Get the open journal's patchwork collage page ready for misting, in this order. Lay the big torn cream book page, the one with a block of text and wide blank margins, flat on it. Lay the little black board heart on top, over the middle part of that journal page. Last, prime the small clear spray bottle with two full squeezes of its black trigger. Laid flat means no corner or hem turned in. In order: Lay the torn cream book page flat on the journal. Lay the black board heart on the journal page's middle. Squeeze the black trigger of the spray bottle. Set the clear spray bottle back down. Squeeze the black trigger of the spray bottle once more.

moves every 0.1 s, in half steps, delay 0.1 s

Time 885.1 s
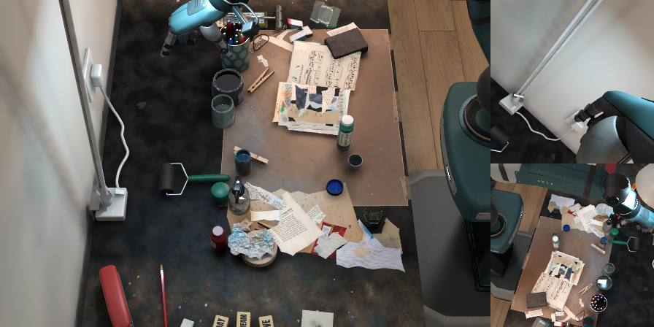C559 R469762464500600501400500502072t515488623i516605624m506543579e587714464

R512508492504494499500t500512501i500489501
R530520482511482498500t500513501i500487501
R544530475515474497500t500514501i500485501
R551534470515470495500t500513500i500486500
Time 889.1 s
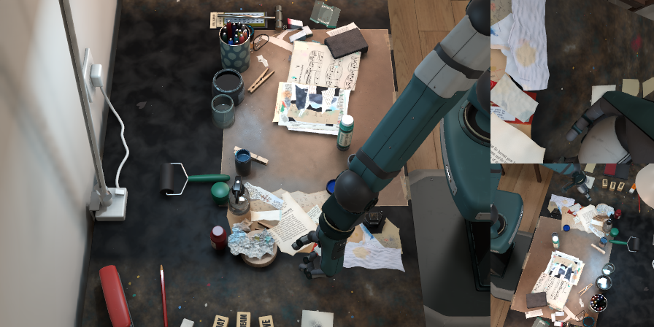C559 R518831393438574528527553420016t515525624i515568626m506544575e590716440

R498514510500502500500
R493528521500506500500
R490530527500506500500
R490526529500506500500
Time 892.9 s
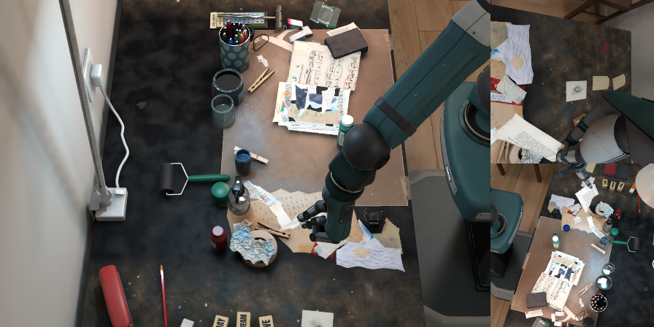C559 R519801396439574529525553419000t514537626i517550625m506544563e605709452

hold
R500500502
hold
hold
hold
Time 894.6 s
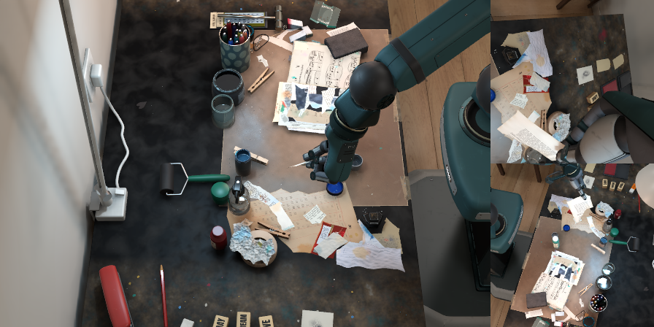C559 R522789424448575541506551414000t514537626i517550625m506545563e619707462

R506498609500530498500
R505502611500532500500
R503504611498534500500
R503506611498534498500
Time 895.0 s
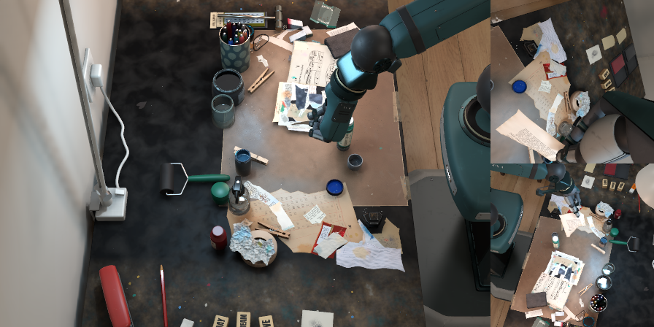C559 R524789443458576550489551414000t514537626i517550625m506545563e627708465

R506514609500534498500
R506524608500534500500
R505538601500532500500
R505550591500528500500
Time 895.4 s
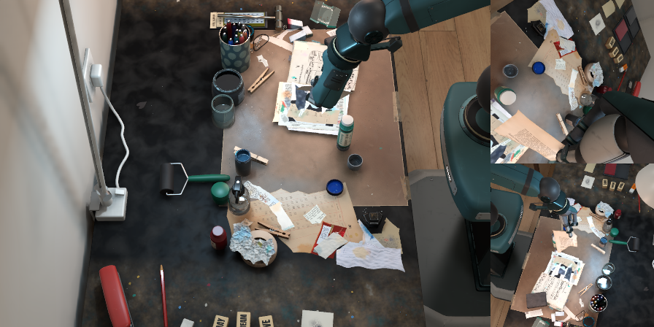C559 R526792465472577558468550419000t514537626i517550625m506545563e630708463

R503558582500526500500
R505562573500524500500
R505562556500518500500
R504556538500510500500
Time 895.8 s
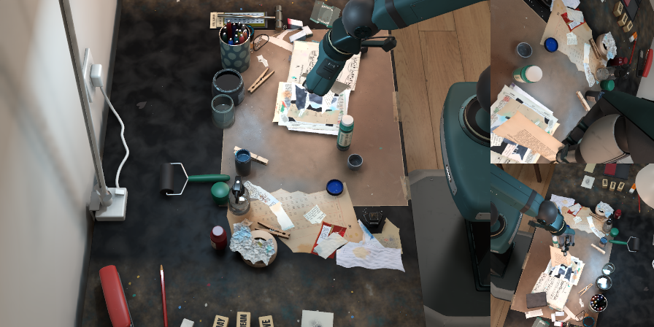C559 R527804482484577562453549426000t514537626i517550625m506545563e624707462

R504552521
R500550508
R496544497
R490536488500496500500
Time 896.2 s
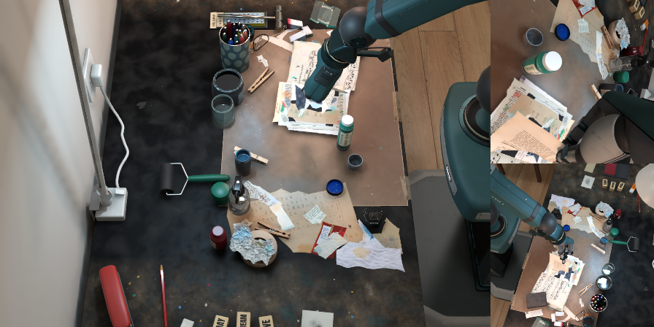C559 R528817486487577562450549429000t514537626i517550625m506545563e616707463

R485532483500494500500
R484530480500494500500
R486530481500494500500
R487530483500494502500
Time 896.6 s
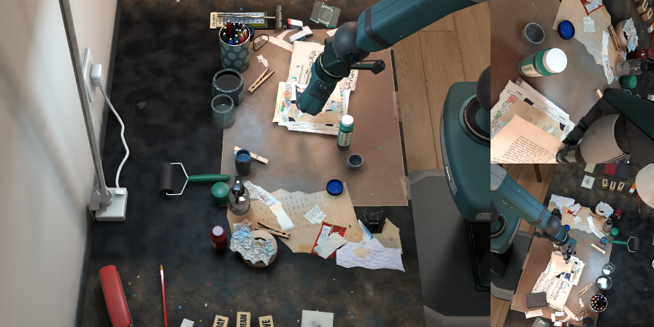C559 R524824483485577562453549427000t514537626i517550625m506545563e608708464

R491530486500496502500
R492532488500496500500
R494532489
R494528491500498500500
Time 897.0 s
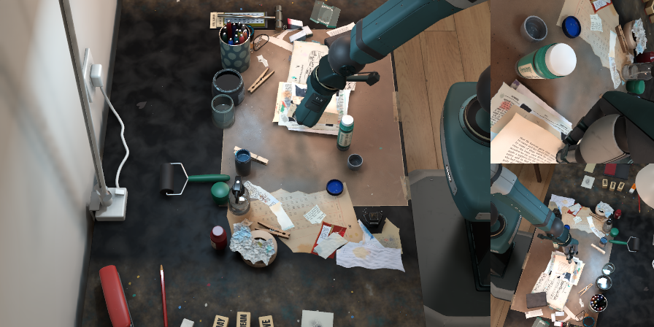C559 R522831481483577561455549426000t514537626i517550625m506545563e601709465

R497516495
hold
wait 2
Rt502513495i502491496m500499503
Rt501501498i499505500m500498507
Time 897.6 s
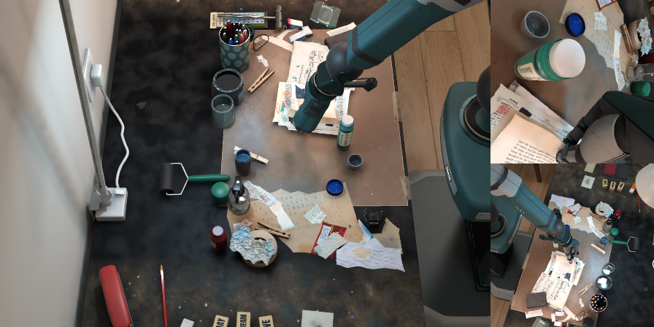C559 R522834480483577561456549425000t514537626i517550625m506545563e597710465

Rt501493499i498516501m500499507
Rt500491499i497514500m500500506
Rt500492500m500500503
Ri499503500m500500502
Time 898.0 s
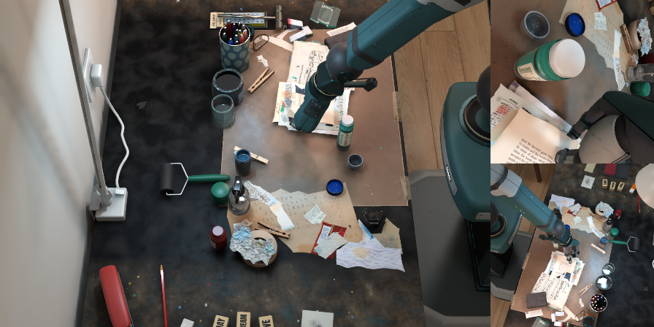C559 R522834480483577561456549425005t515533624i516562626m506544570e597710465

Rt500499500m500500502
Rm500500502
Ri500499500m500500502
hold
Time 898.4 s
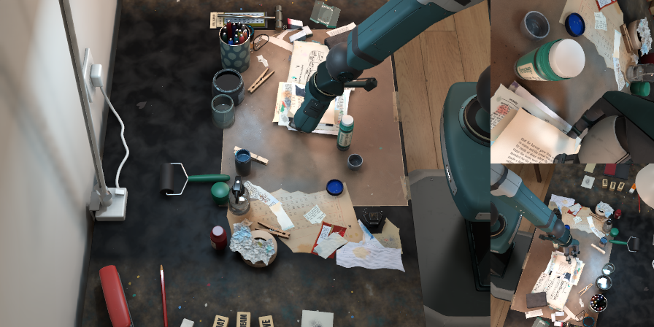C559 R522834480483577561456549425010t515529624i515565626m507543574e597710465

hold
R501500496
R499498485500496500500
R499494473500492500500
R500484471500492500500
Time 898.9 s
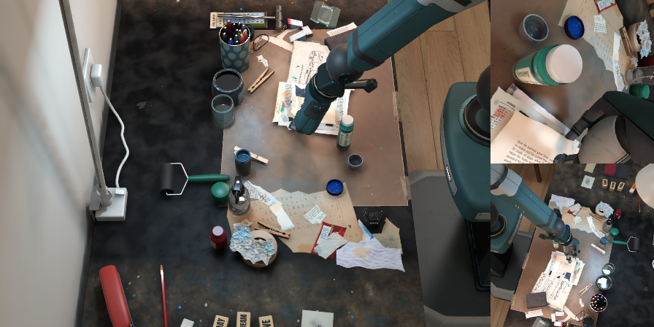C559 R521833478481577561457549424010t515529624i515564626m507543574e597710465

R501474478500494500500
R499452485500496500500
R499434494
R500426498
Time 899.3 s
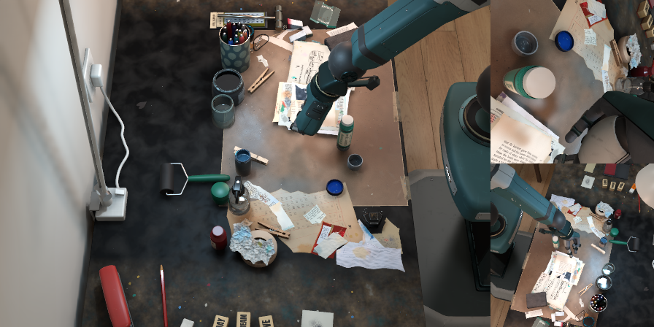C559 R521825473479577560460549423010t515529624i515564626m507543574e603709463

R500428498500500500500
R498444500
R498462502
R500482502
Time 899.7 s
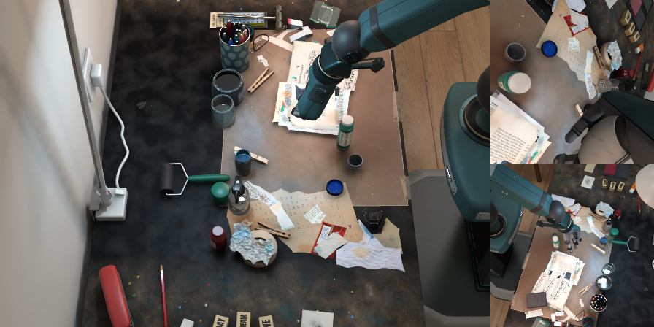C559 R521812473478577560460549422010t515529624i515564626m507543574e614707463

hold
hold
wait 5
Rt500496501i500506501
Rt500484502i499520502
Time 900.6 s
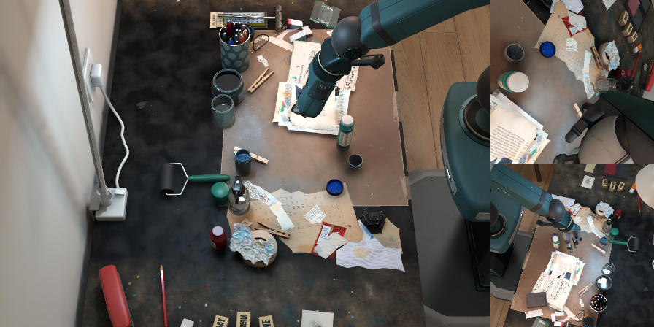C559 R521810473479577560460549422010t515529624i515564626m507543574e616707463

Rt500470501i499532500
Rt500466498i500532497
Rt500474497i501521496
hold
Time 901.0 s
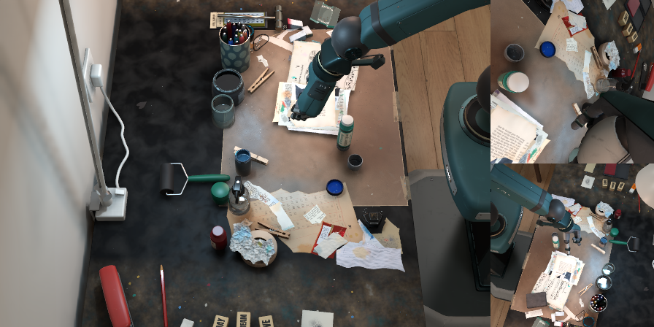C559 R521810473479577560460549422045t515507627i514591627m507543574e616707463

hold
hold
hold
hold
R481498504495512503500t500510501i500495501
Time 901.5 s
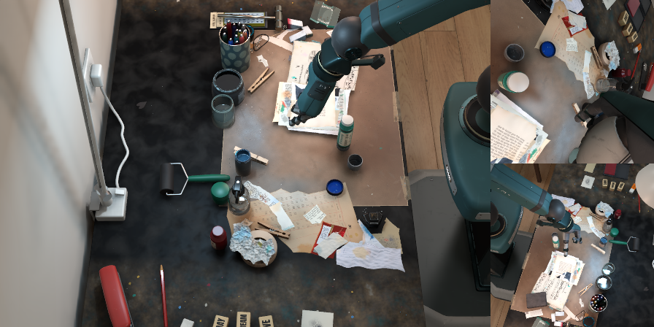C559 R521810473479577560460549422071t515488623i515605624m507543574e616707463

R461498508489526504500t500516500i500488501
R452498512487534505500t500515498i500487501
R452496512486534507500t500512492i500491498
R452496512486534507500t501512485i500490489
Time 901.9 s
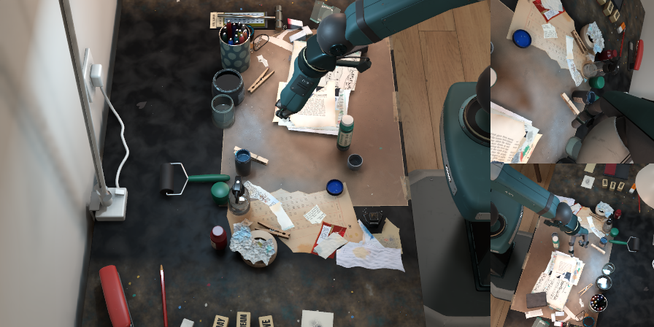C559 R515810475486581558447543427050t515503623i515593626m507543574e610708463

R452498512486534507500t501510486i501488482
R452498512484534507500t501511490i501490485
R454496513484534507500t501511496i501491493
R454496513486532507500t501507499i501491499
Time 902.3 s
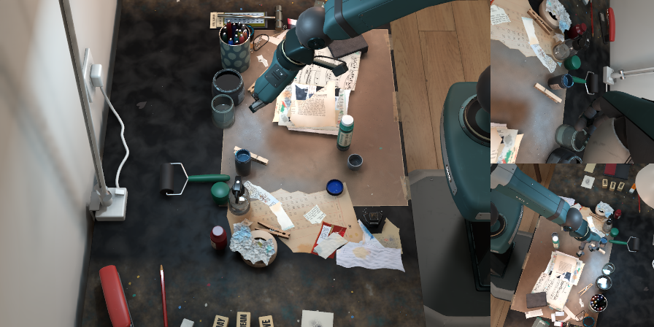C559 R504809477498587549425531442026t516519607i516577608m507543574e601709464

R452496514486532507500t501502500i501495500
R452498514484532509500i501496500
R450498516484534509500
R448498516484532509500t500503500
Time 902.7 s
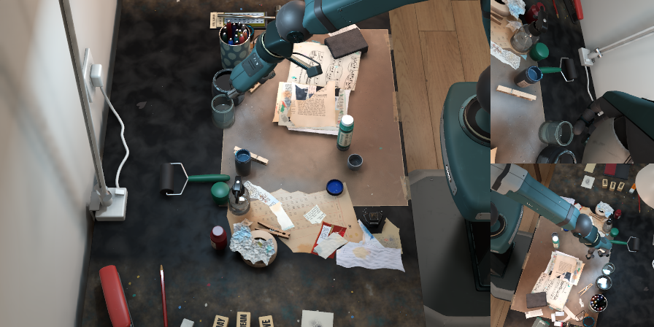C559 R493809480504592538411521459018t517523607i517569608m507543574e594711466

R446500515484532509500t499501499i500498499
R441502516484532509500t500502500i499500500
R437504519484532509500t500501499i500498499m500500499
R432506520484532509500t500501500i500501500m499500500
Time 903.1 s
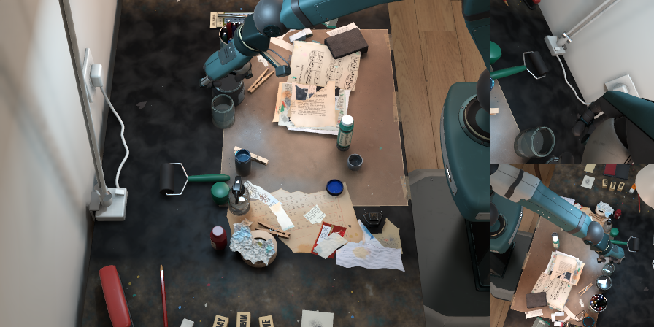C559 R481809483506597524403511481016t517525606i517568608m507543574e585715468

R428508522482530508500
R419512524481530510500
R413516525483530511500
R411528524484526509500m501500500
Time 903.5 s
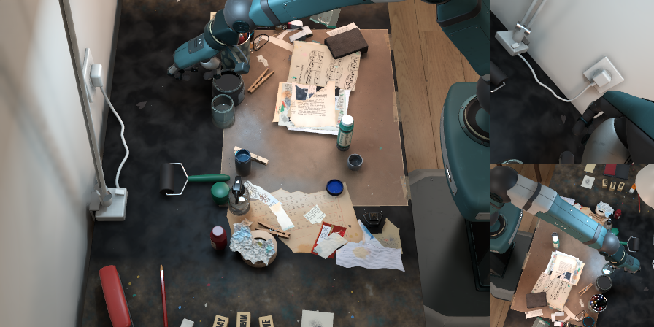C559 R464811487504599509400504504015t517526606i517568607m506543574e572722471

R413540523488522508500
R422550520492514507500
R433558519495508505500
R441564516
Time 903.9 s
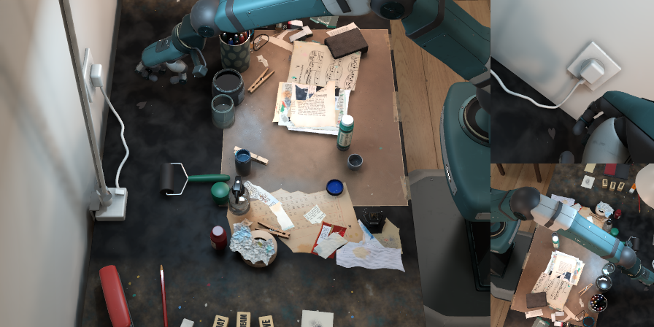C559 R447819491502600501401501517015t517526606i517568608m507543574e557735474

R448564514
R459552512502500502500
R470538508
R485520503
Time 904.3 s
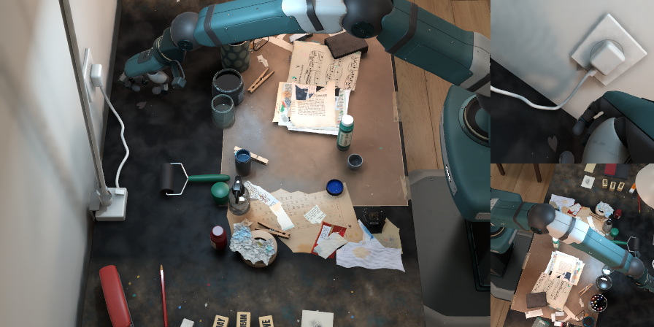C559 R435833495501600500402501519015t517526606i517568608m507543574e547750477

hold
hold
hold
hold
R492518500500500500500
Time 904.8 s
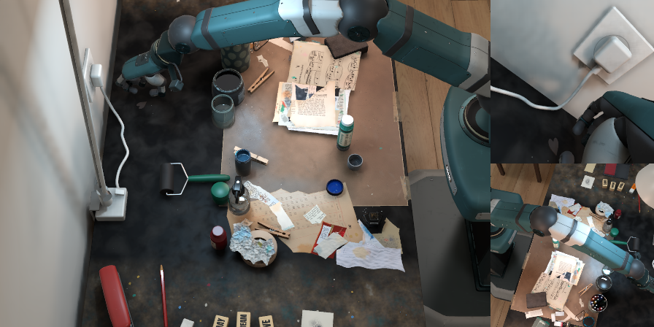C559 R434834495500600500402500519015t517526606i517568608m507543574e545753477

R482536498
R480544496
R486538497
R492528498
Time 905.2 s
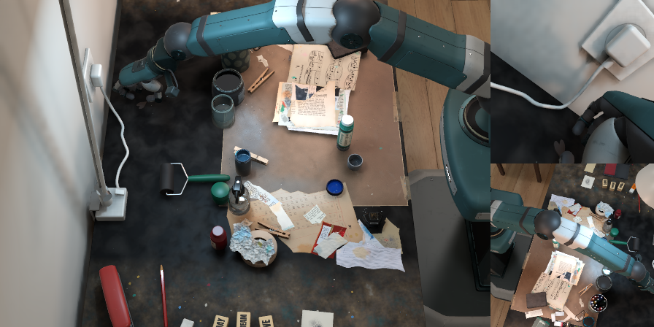C559 R431841494501600500402501519015t517526606i517568608m507543574e542759477

R496520499
R500510500
hold
Ri500500501
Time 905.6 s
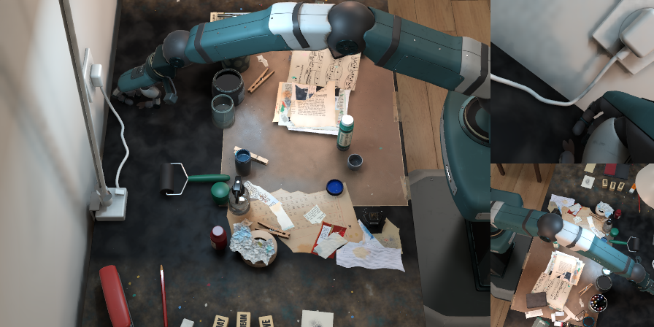C559 R430845494500600500402500519015t517526606i517568607m507543574e541762477

R500502500
Rt500505500i500496501
Ri500495500
Rt501504500
Ri501495500
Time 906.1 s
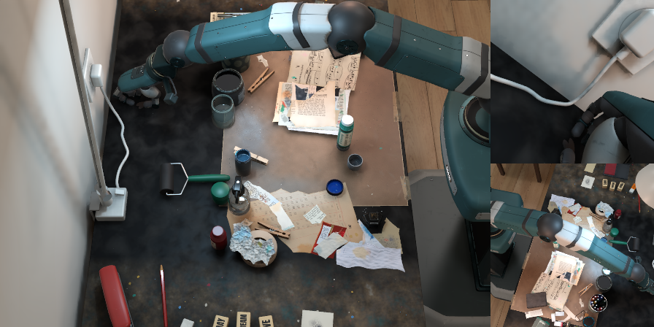C559 R430845494500600500402500519010t517529606i517565607m507543574e541762477

hold
Rt500502500i500496501
Rt500503500i500496501
Rt500499500i500499500
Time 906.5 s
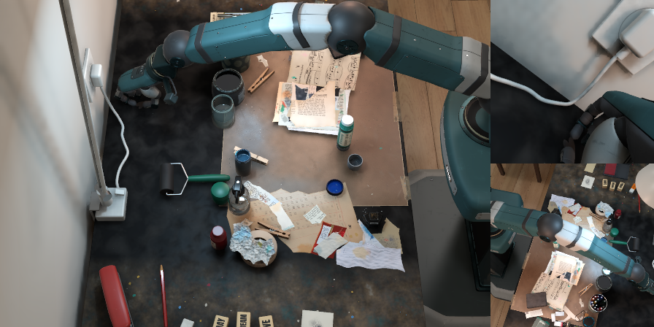C559 R430845494500600500402500519006t518531606i518561608m507543574e541762477

Rt500500499i500499499m500500498
Rt500501499i500497499m500500497
R500500500t500503499m500500497
R500494500t500502499m500500497
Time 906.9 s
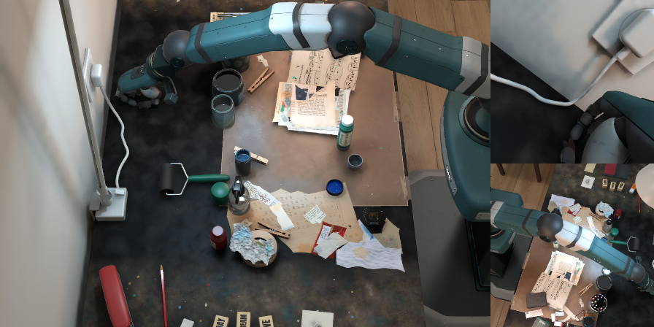C559 R430845494500600500402500519006t517531607i518560608m507544572e541762477

R500488500
R502482500
R504480499
R506476499
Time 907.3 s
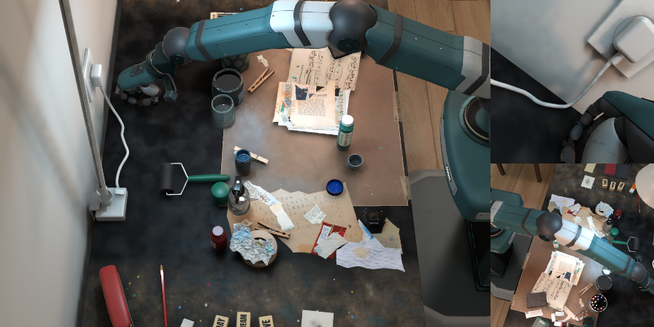C559 R430842494500600500402500519006t517531607i518560609m507544569e541761477

R511470498
R517466497
R515472497
hold
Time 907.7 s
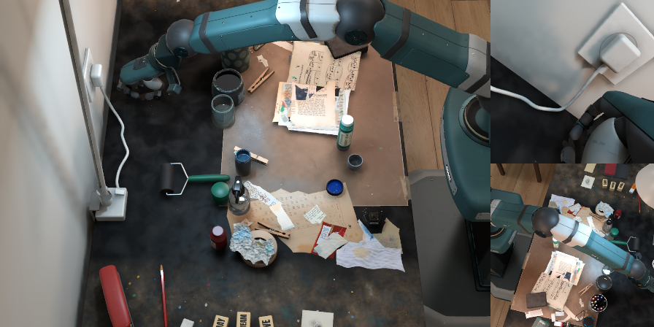C559 R433836494500600500402500519006t517531607i518560609m507543569e544755477

hold
R500500500
hold
R511490498
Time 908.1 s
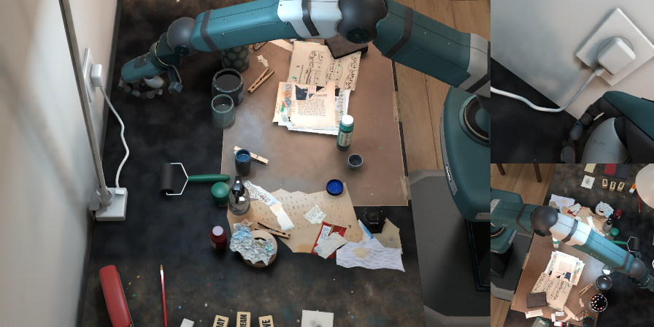C559 R434835494500600500402500519006t517531607i518560609m507543569e545753477

R529472496
R547454491
R559444490
R563442491
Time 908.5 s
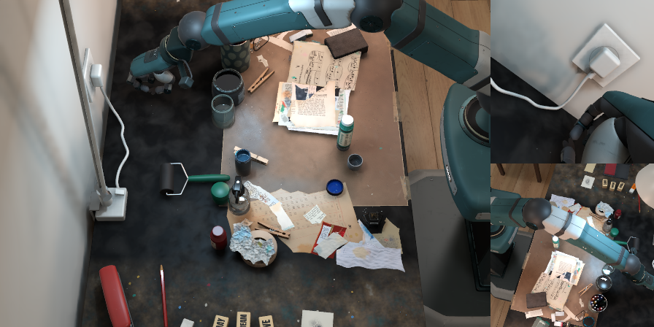C559 R441828492500600500402500519006t517531607i518560609m507543569e550745476

R567444492
R575450493
R583458495
R591470497500502498500
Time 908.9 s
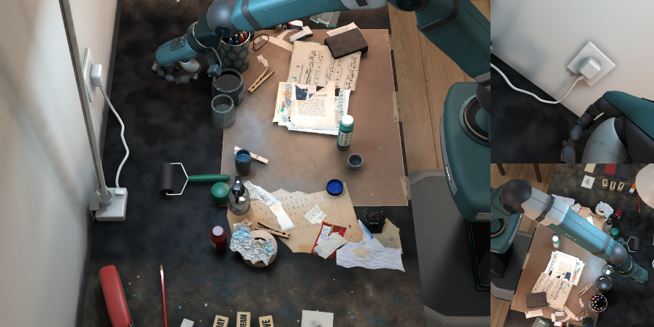C559 R457816491499600500402499519006t517531607i518560609m507543569e563729474

R600482501498504498500
R605490504498506498500
R607496506498506498500
R605500506500506498500
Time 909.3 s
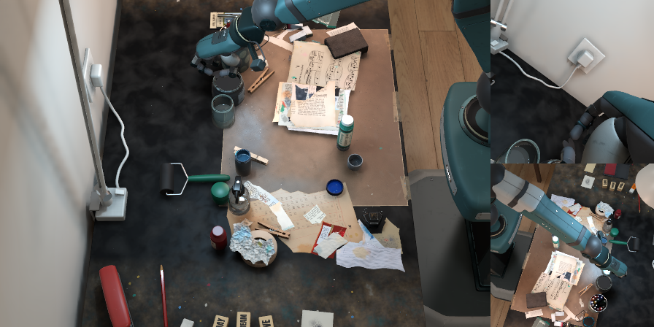C559 R476813490499600500402499522006t517531607i518560609m507543569e580717471

R607502508500506498500
R607504506500506498500
R605508506498508498500
R599520505499508496500
